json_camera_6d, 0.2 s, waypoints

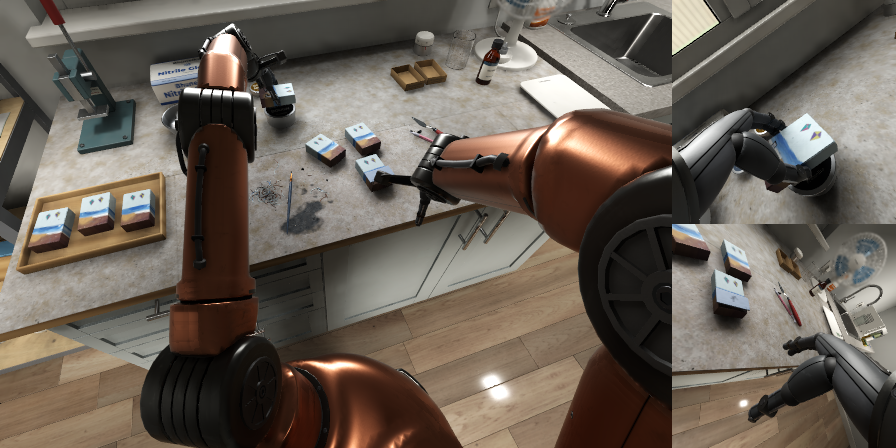R 177 -42 608, 0 57 82, 46 -73 51, 81, tips 13 -11 103, 20 89 104, 5 90 105, -9 33 56. L -161 -348 839, 33 47 82, 23 80 -56, 51, tips 13 -6 105, 20 -70 105, 5 -70 105, -9 -36 47. Camera 568, 0 -57 -82
{"right": {"position": [0.177, -0.042, 0.608], "rotation": [-0.890, -0.373, 0.261, 0.455, -0.729, 0.511], "gripper": 0.081, "thumb": [0.013, -0.011, 0.103], "index": [0.020, 0.089, 0.104], "middle": [0.005, 0.090, 0.105], "ring": [-0.009, 0.033, 0.056]}, "left": {"position": [-0.161, -0.348, 0.839], "rotation": [0.916, -0.370, -0.158, 0.227, 0.799, -0.557], "gripper": 0.051, "thumb": [0.013, -0.006, 0.105], "index": [0.020, -0.070, 0.105], "middle": [0.005, -0.070, 0.105], "ring": [-0.009, -0.036, 0.047]}}

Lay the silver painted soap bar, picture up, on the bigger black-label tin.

{"right": {"position": [0.177, -0.042, 0.608], "rotation": [-0.890, -0.373, 0.261, 0.455, -0.729, 0.511], "gripper": 0.081, "thumb": [0.013, -0.010, 0.103], "index": [0.019, 0.089, 0.104], "middle": [0.005, 0.090, 0.105], "ring": [-0.008, 0.033, 0.056]}, "left": {"position": [-0.162, -0.349, 0.837], "rotation": [0.916, -0.370, -0.158, 0.227, 0.799, -0.557], "gripper": 0.037, "thumb": [0.014, -0.035, 0.100], "index": [0.019, -0.056, 0.103], "middle": [0.004, -0.054, 0.101], "ring": [-0.009, -0.035, 0.047]}}
